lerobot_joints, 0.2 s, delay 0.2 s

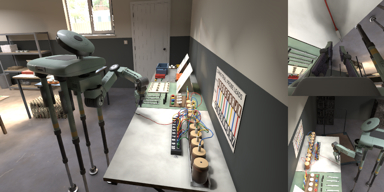R joints -105 112 80 128 -109 -108 11, 433 271 913, -34 23 -91, -55 -83 0, 20. Torso joints 601. Base. Camera 1137 -780 1501, -49 79 -38, 86 51 -3
{"j1.pos": -104.9, "j2.pos": 112.1, "j3.pos": 80.0, "j4.pos": 127.7, "j5.pos": -109.1, "j6.pos": -108.0, "j7.pos": 10.6, "grip.pos": 17, "t1.pos": 600.7, "forward.pos": 0.0, "left.pos": 0.0, "turn_left.pos": 0.0}

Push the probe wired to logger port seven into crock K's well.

{"j1.pos": -102.3, "j2.pos": 111.0, "j3.pos": 82.6, "j4.pos": 124.2, "j5.pos": -112.3, "j6.pos": -108.4, "j7.pos": -2.2, "grip.pos": 17, "t1.pos": 600.3, "forward.pos": 0.0, "left.pos": 0.0, "turn_left.pos": 0.0}
